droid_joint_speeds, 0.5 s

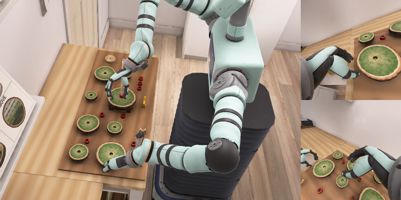R joints 119 25 -104 101 59 -39 145, 453 175 206, -13 55 -82, 98 21 -1, 37, tips 13 14 105, 20 64 106, 5 64 105. L joints 49 100 -80 122 28 -34 127, 429 396 55, 15 -31 -94, -90 -43 0, 38, tips 13 -14 104, 17 -65 105, 3 -65 105. Torso joints 242. Base. Camera 347 1019 1083, -2 -69 -72, -99 -8 10

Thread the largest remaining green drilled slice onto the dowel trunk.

[-0.58, -0.57, 0.08, -0.79, -0.40, 0.15, -0.13, 0.53, 0.000, 0.000, 0.000, 0.000, 0.000, 0.000, 0.000, 0.000, 0.000, 0.02, 0.00, -0.02, 0.00, 0.00, 0.00, 0.00, 0.53, 0.000, 0.000, 0.000, 0.000, 0.000, 0.000, 0.000, 0.000, 0.000, -0.001, 0.000, 0.000, 0.000]
